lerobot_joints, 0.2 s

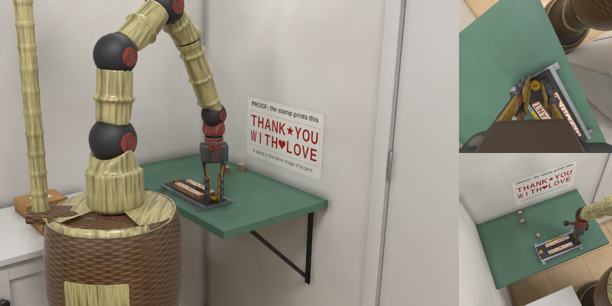R joints 33 6 41 107 -1 27 135, 398 -239 42, 0 0 -100, -22 98 0, 24. Torso joints 254. Camera -1448 -416 723, 96 7 -28, 7 -100 1
{"j1.pos": 32.9, "j2.pos": 5.5, "j3.pos": 40.8, "j4.pos": 106.9, "j5.pos": -0.5, "j6.pos": 26.7, "j7.pos": 135.0, "grip.pos": 18, "t1.pos": 253.7}

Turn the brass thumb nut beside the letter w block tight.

{"j1.pos": 32.9, "j2.pos": 5.7, "j3.pos": 40.8, "j4.pos": 106.6, "j5.pos": -0.3, "j6.pos": 27.0, "j7.pos": 159.7, "grip.pos": 30, "t1.pos": 253.8}
